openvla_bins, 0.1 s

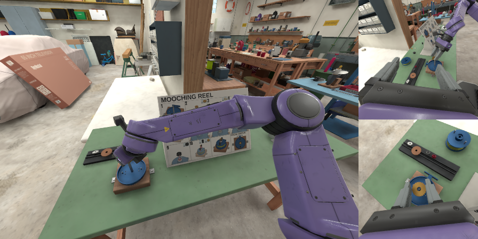R -196 132 436, -52 45 72, 52 -50 69, 37. L -427 28 265, 71 -11 70, 52 75 -41, 94. Base. Camera 495, 0 -81 -58

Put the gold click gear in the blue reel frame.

128 132 131 128 128 128 84 128 128 128 128 128 128 255 128 128 128
